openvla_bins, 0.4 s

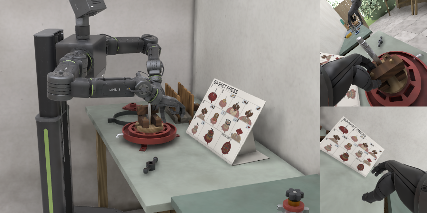R 50 43 1887, 21 87 45, 92 -33 20, 59, tips 12 4 105, 20 75 105, 6 75 106, -9 34 55, -18 33 50. L -34 3 2268, -14 96 25, -33 -28 90, 22, tips 13 -22 104, 19 -57 105, 5 -57 105, -9 -36 47, -18 -35 43. Base. Camera 847, 1 -95 -31

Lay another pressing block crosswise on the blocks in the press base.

128 128 128 128 128 128 186 128 128 128 128 128 128 128 128 128 128 128 128 128 128 128 128 132 129 128 128 128 24 128 128 128 128 128 128 128 128 128 128 128 128 128 128 128 128 128 128
